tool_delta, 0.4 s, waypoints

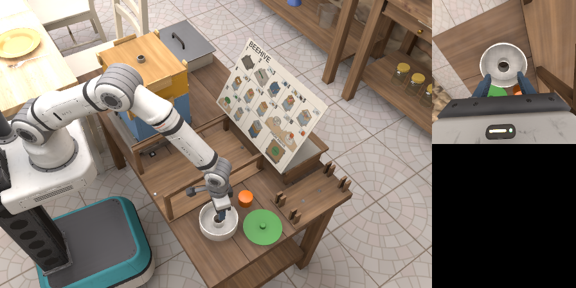R 4 1188 645, 1 100 0, -31 0 95, 58. Base. Camera 1288, 0 79 61, 100 0 0

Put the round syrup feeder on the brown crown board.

R502499583501501500500 B500500500
